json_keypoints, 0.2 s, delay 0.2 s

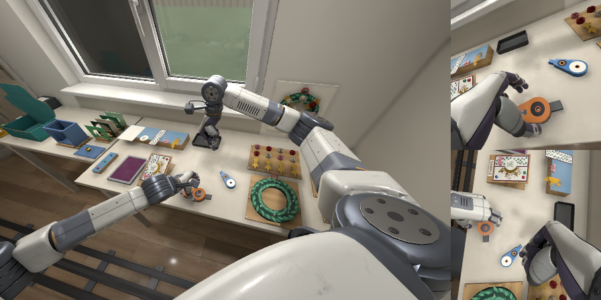R 514 -200 968, -53 -10 -84, 78 32 -54, 0, tips 21 44 80, 17 48 125, 6 44 75, -10 40 66, -22 39 60. L 468 -78 818, -12 -23 -97, -88 47 0, 76, tips 15 -1 124, 24 -92 125, 6 -92 125, -10 -40 66, -21 -39 59. Base. Head -28 46. Camera 121 -38 1391, 61 -33 -72, -47 -88 0
{"right": {"points": [578.2, -187.6, 1068.7, 506.3, -202.8, 973.3, 521.9, -196.3, 962.6], "thumb": [20.8, 44.2, 80.5], "index": [17.1, 48.1, 124.6], "middle": [5.8, 44.0, 74.8], "ring": [-10.0, 40.0, 65.9], "little": [-22.4, 38.6, 59.7]}, "left": {"points": [481.8, -50.5, 934.4, 425.2, -55.3, 818.3, 509.8, -100.6, 818.6], "thumb": [15.0, -1.3, 124.2], "index": [23.6, -92.4, 125.1], "middle": [6.1, -92.1, 125.4], "ring": [-9.9, -39.7, 66.3], "little": [-21.4, -38.8, 59.2]}, "base": [0.0, 0.0, 0.000], "head": [-0.495, 0.802]}

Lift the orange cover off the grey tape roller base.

{"right": {"points": [535.6, -199.0, 1073.7, 492.6, -228.6, 965.2, 511.7, -228.2, 959.3], "thumb": [21.5, 43.9, 80.4], "index": [17.6, 47.4, 124.7], "middle": [5.7, 44.3, 75.5], "ring": [-10.1, 40.0, 65.8], "little": [-22.3, 39.2, 59.5]}, "left": {"points": [481.7, -50.5, 934.4, 425.1, -55.3, 818.3, 509.9, -100.6, 818.7], "thumb": [15.2, -1.2, 124.0], "index": [23.7, -92.5, 124.9], "middle": [6.0, -92.3, 125.4], "ring": [-9.9, -39.8, 66.5], "little": [-21.0, -38.7, 59.9]}}
